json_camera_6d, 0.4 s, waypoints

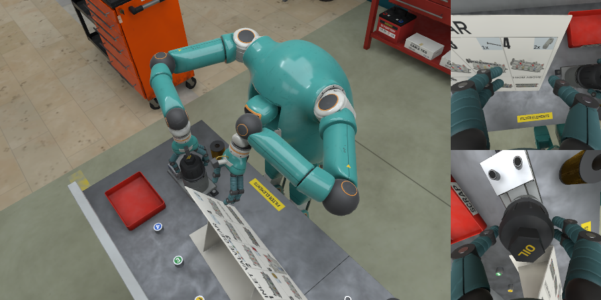R -124 54 1395, 12 65 75, 94 -31 11, 85, tips 0 -52 146, 12 50 147, -12 51 147. L -8 119 1168, -31 78 55, -48 -62 62, 75, tips 0 47 145, 12 -46 147, -12 -46 147. Base. Camera 1202, -11 -65 -75
{"right": {"position": [-0.124, 0.054, 1.395], "rotation": [-0.305, -0.697, 0.649, 0.945, -0.308, 0.113], "gripper": 0.085, "thumb": [0.000, -0.052, 0.146], "index": [0.012, 0.050, 0.147], "middle": [-0.012, 0.051, 0.147]}, "left": {"position": [-0.008, 0.119, 1.168], "rotation": [-0.824, 0.073, -0.562, -0.477, -0.625, 0.619], "gripper": 0.075, "thumb": [0.000, 0.047, 0.145], "index": [0.012, -0.046, 0.147], "middle": [-0.012, -0.046, 0.147]}, "base": [0.000, 0.000, 0.000]}

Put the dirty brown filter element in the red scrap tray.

{"right": {"position": [-0.124, 0.053, 1.394], "rotation": [-0.213, -0.723, 0.658, 0.970, -0.240, 0.050], "gripper": 0.080, "thumb": [0.000, -0.046, 0.146], "index": [0.012, 0.046, 0.147], "middle": [-0.012, 0.047, 0.147]}, "left": {"position": [-0.008, 0.119, 1.168], "rotation": [-0.824, 0.073, -0.562, -0.477, -0.624, 0.619], "gripper": 0.075, "thumb": [0.000, 0.047, 0.145], "index": [0.012, -0.046, 0.147], "middle": [-0.012, -0.046, 0.147]}, "base": [0.000, 0.000, 0.000]}
